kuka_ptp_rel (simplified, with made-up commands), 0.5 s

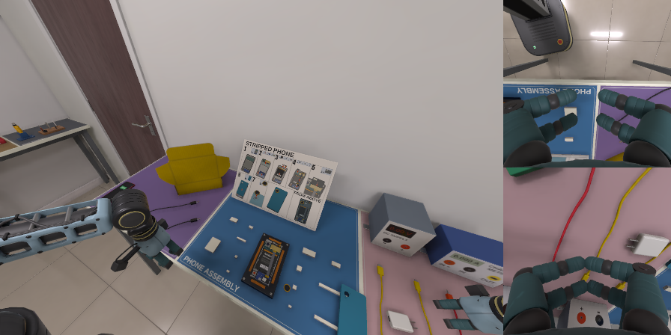R joints 57 94 -86 104 -93 51 88, 385 -467 54, 17 7 -98, -22 97 3, 0, tips 18 -9 110, 19 4 109, -19 6 110, -19 -6 110. L joints 75 98 -91 139 79 -77 -60, 300 336 132, 0 0 -100, 19 98 0, 24, tips 18 20 109, 19 -20 109, -19 -20 109, -19 20 109. Torso joints 783. Base. Camera 136 22 647, 77 20 -61, 25 -97 0

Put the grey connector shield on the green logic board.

R: PTP_REL {A1 -0.04, A2 0.25, A3 0.13, A4 -0.18, A5 0.05, A6 0.09, A7 0.93}
R: SET_thumb({thumb_x 0.0, thumb_y -2.8, thumb_z -0.4})
R: SET_index({index_x 0.0, index_y 1.9, index_z -0.3})
R: SET_middle({middle_x 0.0, middle_y 2.5, middle_z -0.9})
R: SET_ring({ring_x 0.0, ring_y -3.1, ring_z -0.6})
L: PTP_REL {A1 -0.01, A2 0.04, A3 -0.01, A4 -0.03, A5 0.01, A6 0.03, A7 -0.07}
